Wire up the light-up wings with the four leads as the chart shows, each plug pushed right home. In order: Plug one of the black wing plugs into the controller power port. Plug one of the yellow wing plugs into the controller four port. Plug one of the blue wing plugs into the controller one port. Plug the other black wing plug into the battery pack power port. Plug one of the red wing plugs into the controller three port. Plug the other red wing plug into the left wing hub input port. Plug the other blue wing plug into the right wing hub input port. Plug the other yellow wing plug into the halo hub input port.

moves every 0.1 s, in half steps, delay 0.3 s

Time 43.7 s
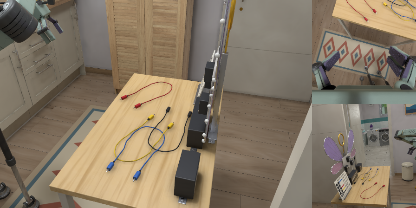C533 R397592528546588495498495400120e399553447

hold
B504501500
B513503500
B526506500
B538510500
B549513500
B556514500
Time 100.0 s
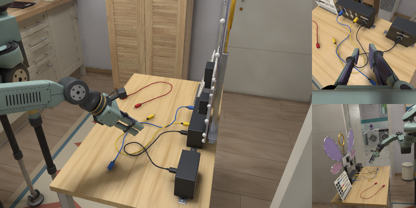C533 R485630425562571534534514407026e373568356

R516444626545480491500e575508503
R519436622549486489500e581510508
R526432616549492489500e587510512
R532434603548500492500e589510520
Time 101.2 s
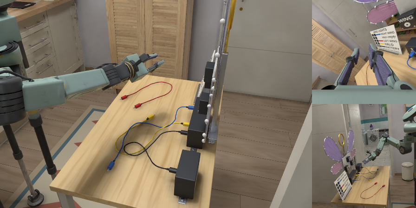C533 R505602489566509574550569447026e424570367

R514594504468538524500e570496573
R505596490462538526500e564498573
R500588475459540523500e557490580
R494568460460540518500e546488571
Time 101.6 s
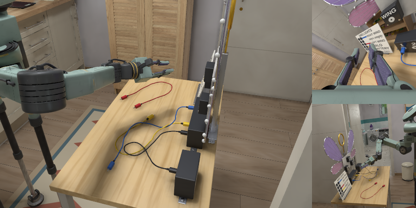C533 R514615494583521552525570433026e441571380

R488550453459538516500e538488567
R484538453461536516500e532486567
R479528457462532513500e527488560
R474518461463526511500e522492552
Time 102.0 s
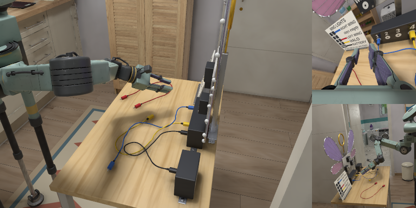C533 R514633490587545519493550414026e453570395

R472510463465524510500
R474504467469520509500
R476500474473516507500
R480500479479512507500
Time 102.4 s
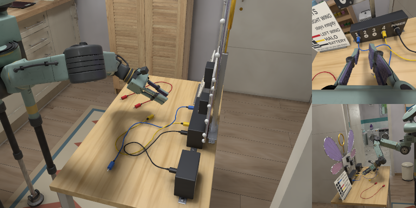C533 R510639480583553487470524408026e458568407

R485498486487510505500
R491498493492506503500
R497500499496502501500
hold
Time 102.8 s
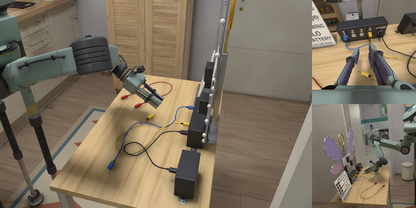C533 R505640475578554467459504409026e461566414

hold
hold
R496500506501510502500
R493502515501520504500
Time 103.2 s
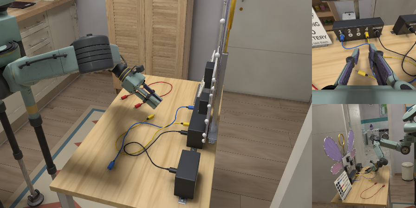C533 R504639474576553463457500410026e461566416

R491504524504534505500
R489506529505546507500e523524572
R485506531506552506500e516504588
R484506533506554506500e506488591
